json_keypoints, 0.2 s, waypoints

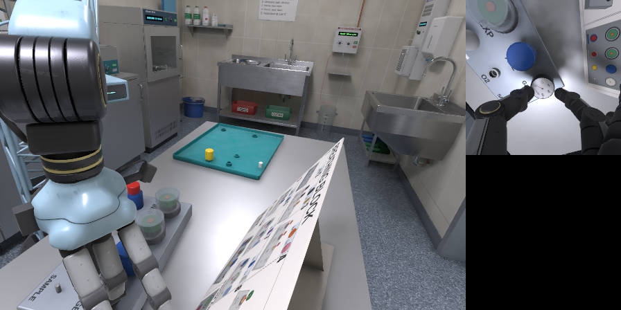R 881 -251 105, 0 0 -100, 100 -7 0, 35, tips 0 -28 178, 30 124 157, 0 30 181, -30 122 159. Base. Camera 1180 -348 439, -55 72 -43, 77 63 6
{"arm": {"points": [881.3, -251.3, 225.1, 853.5, -249.1, 105.2, 908.6, -252.9, 105.0], "thumb": [0.0, -28.2, 178.0], "index": [30.3, 124.4, 156.9], "middle": [0.0, 30.3, 181.3], "ring": [-30.3, 122.5, 159.0]}, "base": [0.0, 0.0, 0.000]}

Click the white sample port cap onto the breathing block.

{"arm": {"points": [878.4, -237.2, 243.7, 855.4, -234.6, 123.7, 901.0, -239.2, 123.6], "thumb": [0.0, -25.8, 176.6], "middle": [0.0, 23.4, 178.1], "ring": [-30.3, 125.3, 156.3]}}
